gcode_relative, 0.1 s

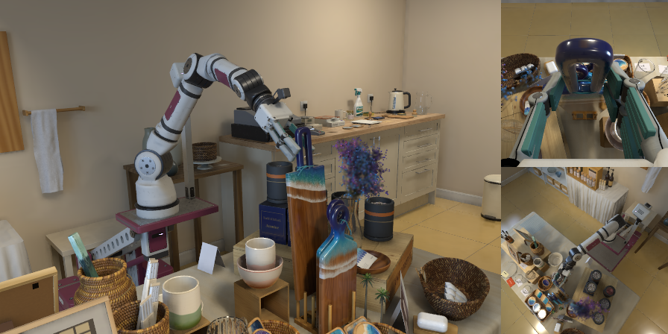R 1017 42 450, 78 0 -62, 0 -100 -1, 46. Camera 1747 -713 649, -75 62 -23, 64 77 -3

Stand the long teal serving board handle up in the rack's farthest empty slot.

G91 G1 X6.4 Y0.2 Z-8.9 A0.1 B0.8 C0.0 S36.6
